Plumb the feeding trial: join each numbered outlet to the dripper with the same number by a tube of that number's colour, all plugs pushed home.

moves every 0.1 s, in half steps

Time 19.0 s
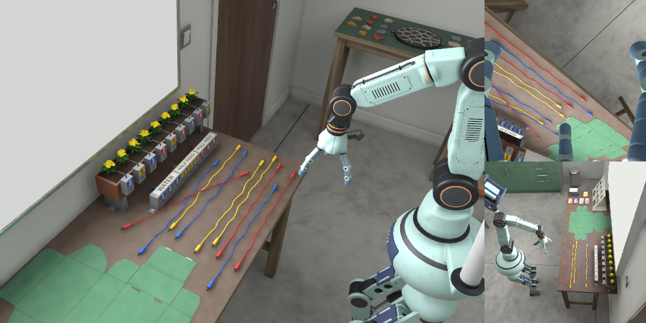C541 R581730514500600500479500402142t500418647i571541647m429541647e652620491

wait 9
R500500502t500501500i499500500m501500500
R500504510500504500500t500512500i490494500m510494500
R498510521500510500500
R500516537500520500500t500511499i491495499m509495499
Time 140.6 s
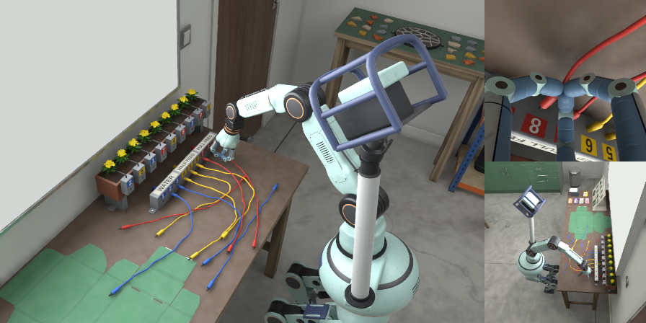C541 R500801602479597508464500407000t500488634i506503634m496503634e562690545

hold
hold
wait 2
R496502501
R492504502500502498500
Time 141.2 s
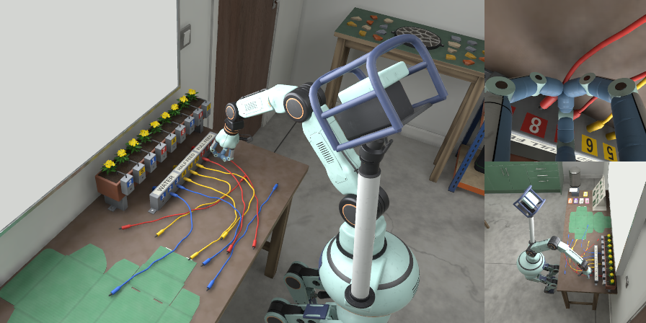C541 R499801602479597508464500407000t500488634i506503634m496503634e562690545

R490506502
R490506502
R490506502
R492506500
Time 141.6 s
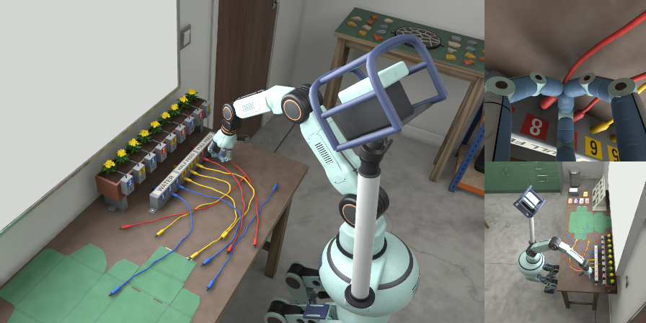C541 R497802603480598508463500407000t500488634i506503634m496503634e560692546

R492506500502500502500
R492504502503500503500
R493500504504500507500
R491496506505500511500
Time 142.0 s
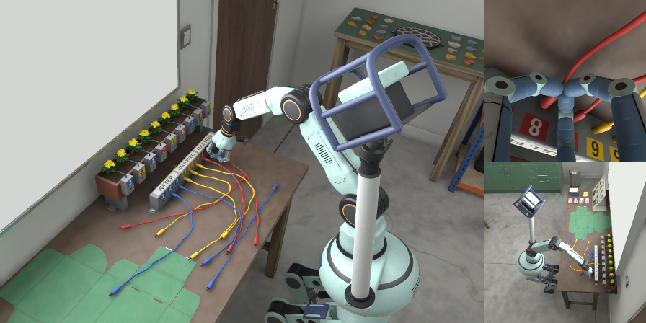C541 R495803603476597510463500407000t500488634i506503634m496503634e560692546

R489496507505500513500t500515488i479489480m520488479
R489496507507500513500t500518486i476487476m522486475
R487498507507500513500t500520483i474486471m525485470
R486498509507500513500t500522481i472485467m527483466
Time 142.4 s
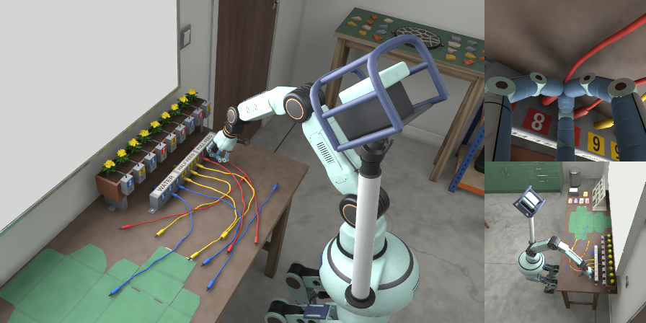C541 R494803604468594514463501407000t500489633i506503634m496503634e561690545

R484498512507500511500t500524478i470483462m529482461
R484498510504500509500t500526475i468482458m530481457
R485498507503500505500
R485498507503500503500
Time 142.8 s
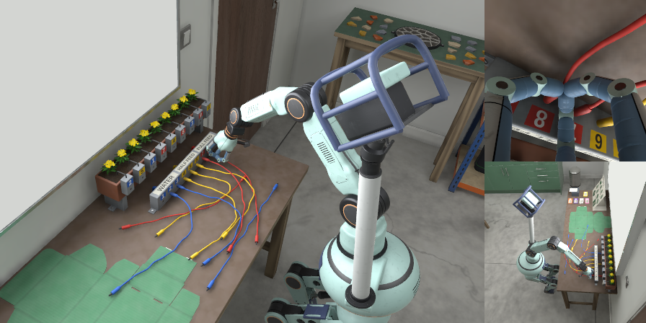C541 R494802604463592516463501407000t500489633i506503634m497503634e562690545

hold
hold
R495500503t500525476i469483459
R504500499500500500500t500518484i476487472m522486471
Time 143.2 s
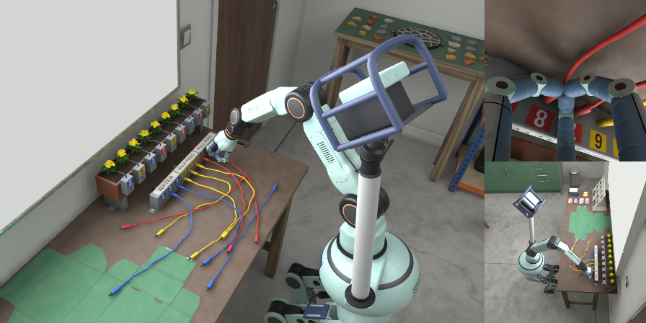C541 R494802604463591516462501407000t500489633i506503634m497503634e562689544

R506502499t500503495i494498490m503497490
Rt500491499i510507498m487506498
R505498497t500489500i513508499m484508499
R509494494t500488501i515509502m485509501
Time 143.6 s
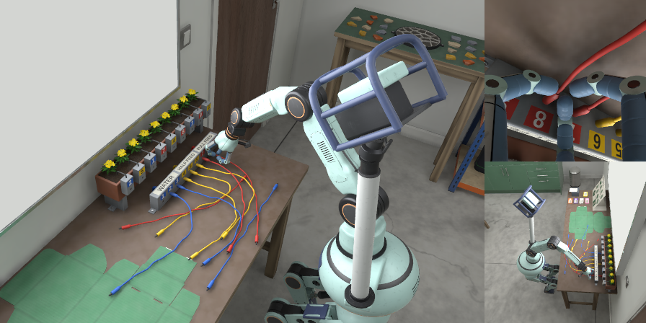C541 R495802604463592516462501407019t500481632i515509631m486508632e562689544

R514484491t500495501i508504502m492504502
R524474480500496498500t500499500i502501501m498501501
R538464461497490497500
R548460440495484495500t500501500
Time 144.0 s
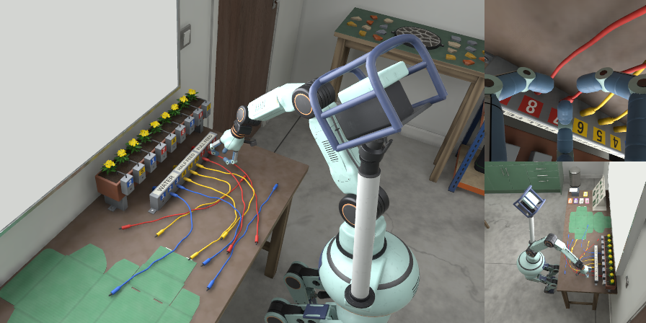C541 R501796598464592513467501406028t500478632i519511632m481511633e567683540

R555460416492478492500
R557464397491470488500
R555472387491466486500
R553480380490464484500
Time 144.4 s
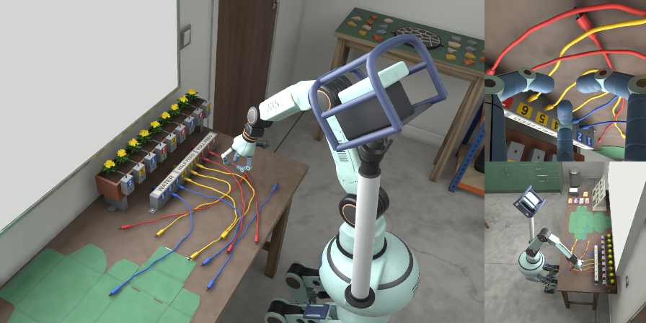C541 R514789575470595501488497401027t500478633i519511632m481511633e576672528

R552488374492464483500
R549496372492462483500
R545502371494462481500
R543508372494464481500
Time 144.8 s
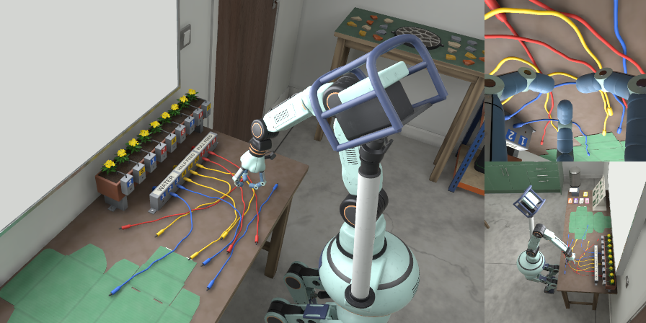C541 R524788547483598491515493401027t500478633i519511632m481511633e583665517

R541518372494466483500
R538528377497468484500
R533538390497474488500
R528544404498482490500
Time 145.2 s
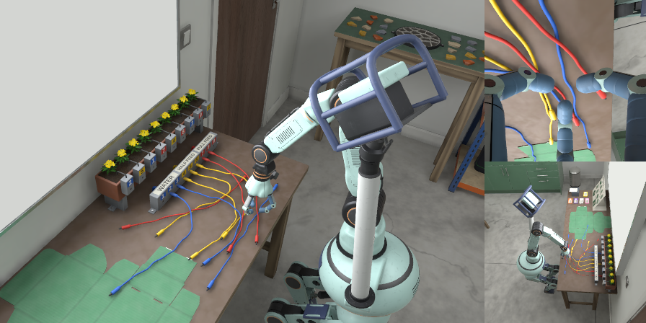C541 R533795521495599487535490407027t500478633i519511632m481511633e586663511

R521544428499490494500
R513542448
R506530472498498498500
R501518487
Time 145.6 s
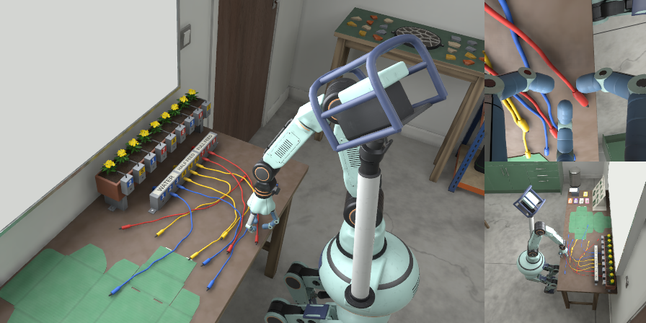C541 R535803512499599487538488408027t500478633i519511632m481511633e580665511

R499508496
hold
hold
R500500500
R499502496502500502500
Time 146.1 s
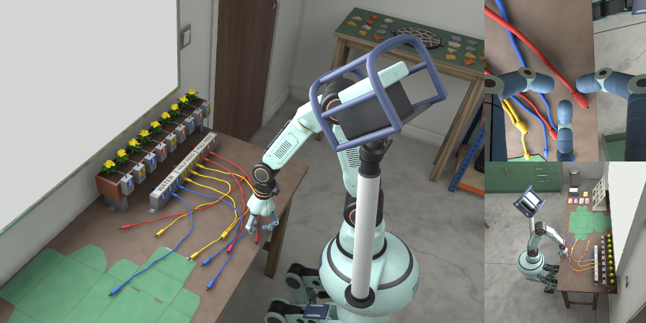C541 R535803511498599486538488408027t500478633i519511632m481511633e579665511

R496504493
R495504489504500499500
R496506491
R496504491504498499500
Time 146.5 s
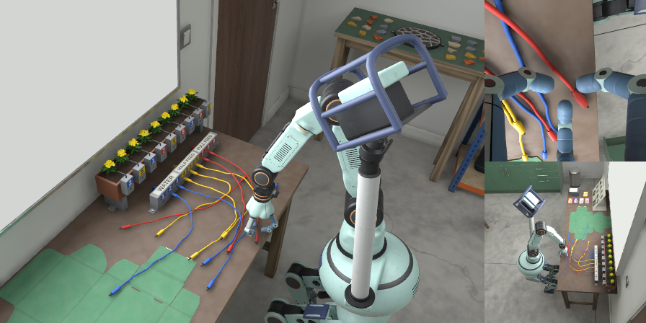C541 R535804510498599489538490408027t500478633i519511632m481511633e578666510

R496504491
R496506491504500501500
R496508493
R499510496
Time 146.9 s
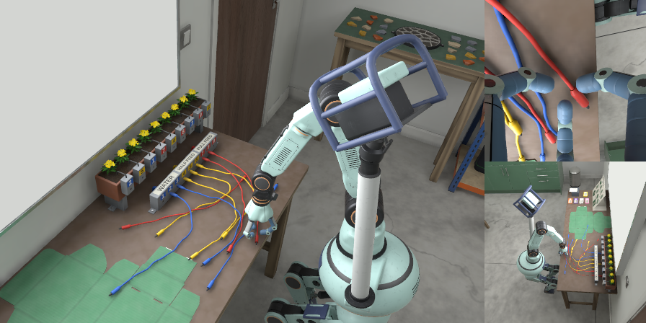C541 R534806508498600491538493408027t500478633i519511632m481511633e577666510

R500510500
R500510500
R500510500
R500508500
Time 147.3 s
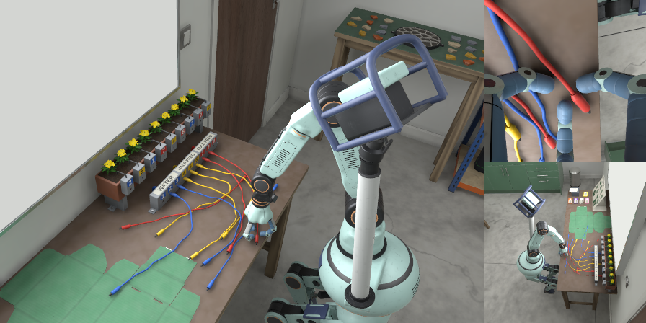C541 R534808508498600491538493408027t500479632i519511632m481511633e575667510

R500498500
hold
Rt500500501
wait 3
R502500498t500505500i496498500m505498500
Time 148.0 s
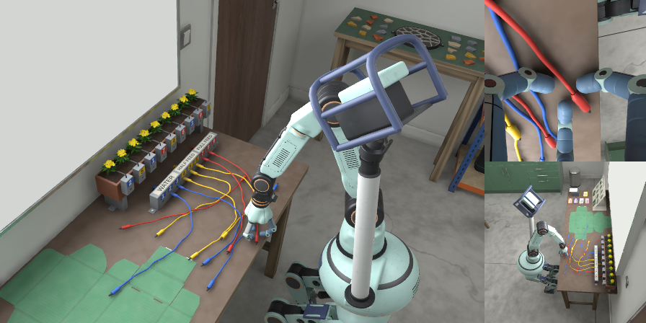C541 R534807508498600491538493408027t500479633i519511632m481511633e575667510

R501500496
Ri496497500m505498500
Rt500504500i496497500m504497500
Ri496497500m504497500
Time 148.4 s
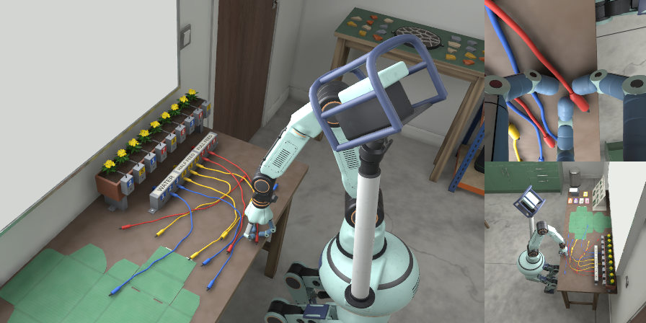C541 R534807507498600491538493408016t500484633i515508633m486508633e575667510

Rt500504500i496498500m504497500
Rt500504500i495498500m505497500
Rt500504500i495498500m500500499
Rt500505500i499500499
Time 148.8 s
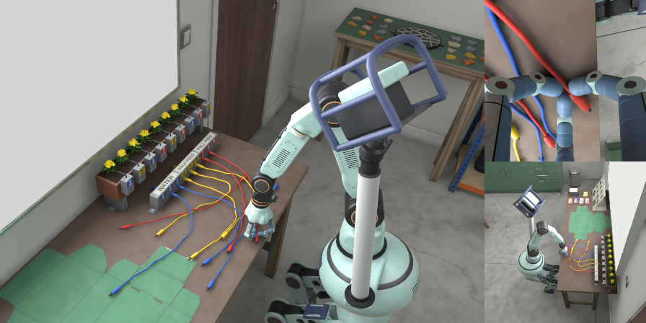C541 R534807507498600491538493408008t500488633i511506634m490505633e575667510

Rt500505500
Rt500506499m500501500
Rt500506499
Rt500506499
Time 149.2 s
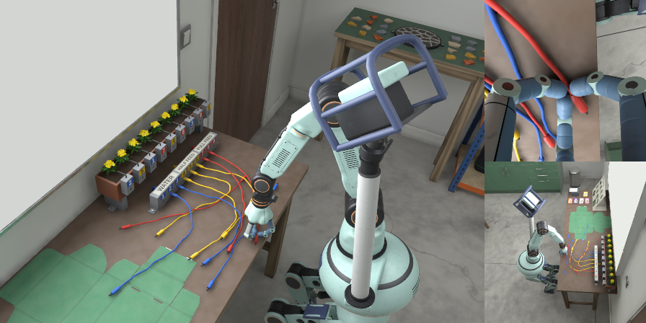C541 R534807507498600491538493408006t500494633i512508633m488506632e575667510

Rt500506499
R500498500t500505496i493494495m507496496
R500494500t500513489i482488485m518490486
R500484500t500513488i481487484m519490485
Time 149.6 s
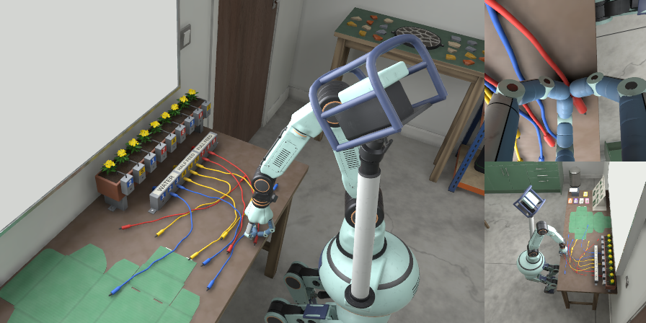C541 R534807507498600491538493408001t500497633i510508633m491504631e575667510

R500474500t500512490i483488486m515492488
R500470500
R500470500i483488485m515492487
R500482500t500513489m516491486
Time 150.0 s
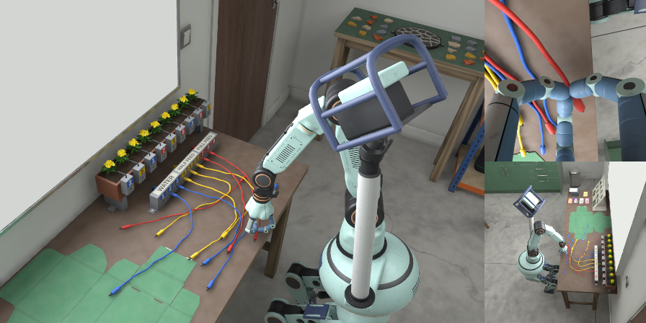C541 R534801507498600491538493408000t500497632i509508632m492504631e581664509

Rt500514489i482487484
Rt500514488i481487483m517491485
R500500500i481487482m518490484
Rt500515487i480486481m518490483
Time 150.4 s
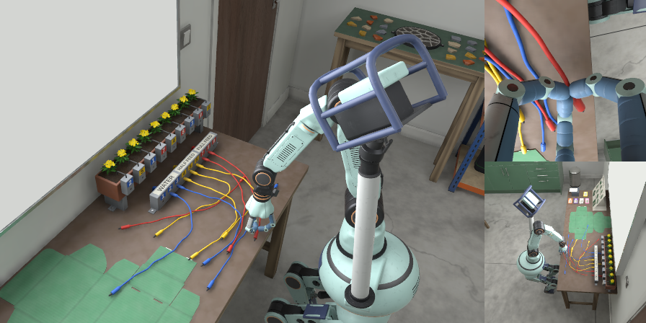C541 R534800507498600491538493408000t500498632i509508632m492504631e582664509

Rm519490483
Rt500516486i479486480m519489482
R499492504500502500500i479485479m520489481
R498480511500506500500t500517485i478485478m520489480
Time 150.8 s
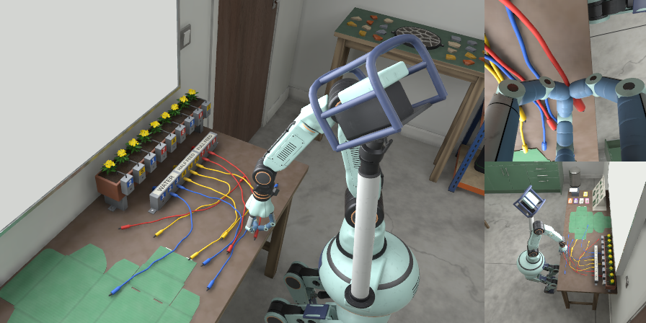C541 R534799508498600491537493407000t500498632i509508632m492504631e583664508

R497464525500514500500m521488479
R494448538498526500500t500518484i477484477
R489438552496538501500i477484476m522488478
R484432565496548501500t500519482i476483474m523487476
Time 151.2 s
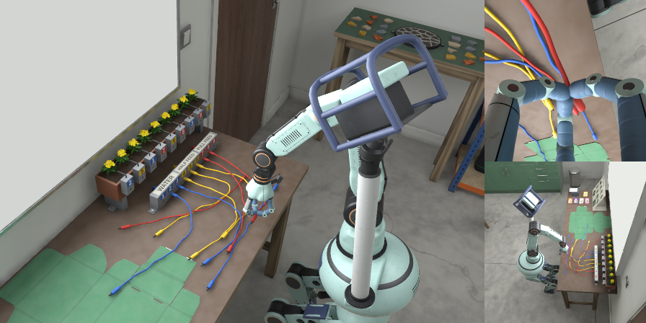C541 R532787517495599490515491402000t500498632i509508632m492504631e591661508

R477434573496554501500t500521480i474482470m525486472
R470440576498556500500t500523477i472481466m527485468
R464450580498558500500t500523476i471480464m528484466
R461458582497556503500
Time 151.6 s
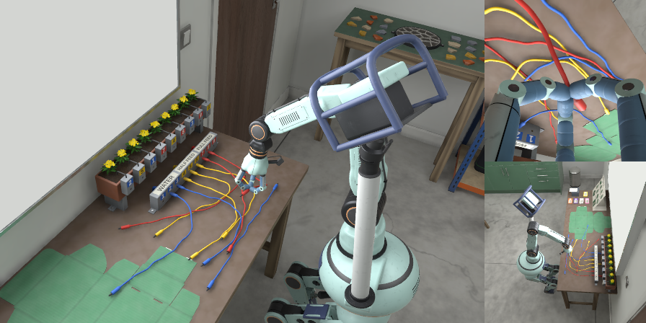C541 R525774534490599490473488405000t500499632i508508632m492505631e594660508

R458464585499556504500t500523476
R453472584499558504500
R449478583499558504500
R447484584499556504500
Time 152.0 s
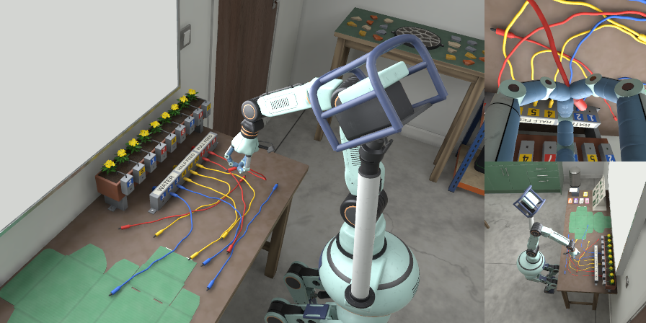C541 R514768553484598494435485425000t500499632i508508632m492505631e588663513

R444490582501556504500
R441496583501558504500
R438502581501556506500
R436508580501554506500
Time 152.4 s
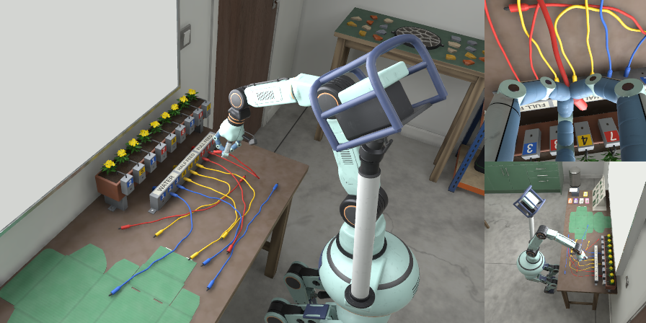C541 R501768572480598501411482459000t500499632i508508632m492505631e577668521

R431514577503544503500
R425522576503536503500
R425530570503524503500
R430532561503512503500
